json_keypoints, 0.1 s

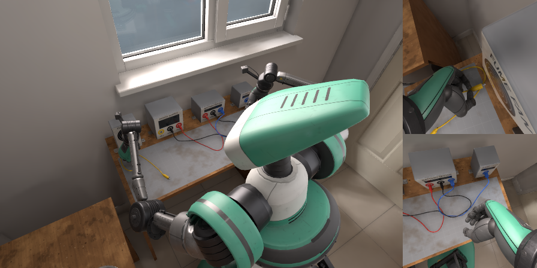R 419 -313 929, -9 55 -83, 48 -70 -52, 13, tips 15 33 124, 21 61 125, 4 61 125, -13 61 121, -28 63 109. L 653 158 795, 15 -49 -86, -12 -87 48, 0, tips 18 -36 105, 19 -53 108, 6 -45 63, -10 -41 57, -22 -41 52. Base. Camera -48 397 1648, 51 -47 -73, -67 -75 2
{"right": {"points": [429.5, -379.3, 1028.4, 410.7, -301.1, 937.8, 426.5, -324.4, 920.4], "thumb": [15.0, 32.6, 124.3], "index": [20.7, 60.7, 125.4], "middle": [3.8, 60.8, 125.1], "ring": [-12.9, 61.3, 121.4], "little": [-27.9, 63.4, 109.4]}, "left": {"points": [635.2, 217.0, 897.8, 652.2, 149.1, 799.8, 654.5, 166.5, 790.2], "thumb": [17.6, -36.4, 105.4], "index": [19.3, -53.0, 107.5], "middle": [6.3, -44.6, 63.4], "ring": [-10.2, -41.5, 56.8], "little": [-21.6, -41.3, 51.6]}, "base": [0.0, 0.0, 0.000]}

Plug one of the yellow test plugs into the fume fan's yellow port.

{"right": {"points": [429.2, -379.2, 1028.8, 410.4, -301.1, 938.2, 426.1, -324.2, 920.9], "thumb": [14.5, 32.6, 124.3], "index": [20.7, 60.6, 125.4], "middle": [4.4, 61.0, 124.8], "ring": [-12.9, 61.5, 121.5], "little": [-27.8, 63.5, 109.4]}, "left": {"points": [643.8, 214.9, 897.4, 661.3, 146.9, 799.6, 663.7, 164.7, 789.8], "thumb": [18.2, -39.8, 103.8], "index": [19.9, -49.3, 105.5], "middle": [6.3, -44.7, 63.4], "ring": [-10.4, -41.6, 56.7], "little": [-21.2, -41.3, 51.4]}}
